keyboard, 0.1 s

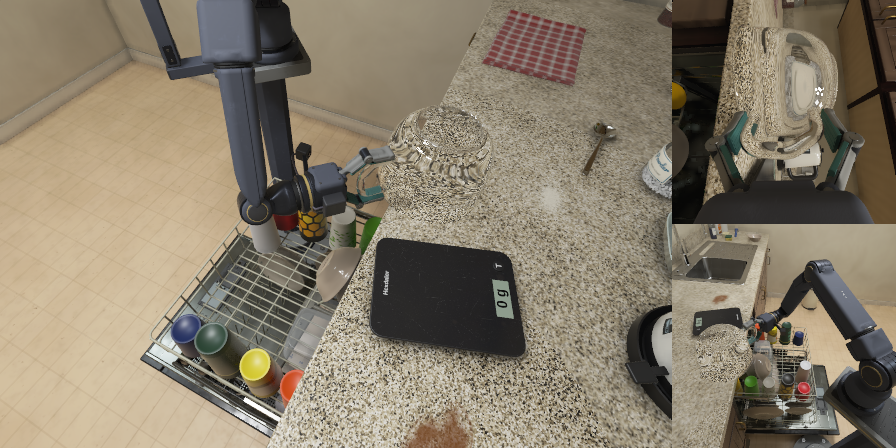R 90 440 417, 94 5 35, 5 -100 1, 88. Camera 1414, 1 82 58, 100 -1 0

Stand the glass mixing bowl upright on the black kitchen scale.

> d1 r12 k1 j4 x10
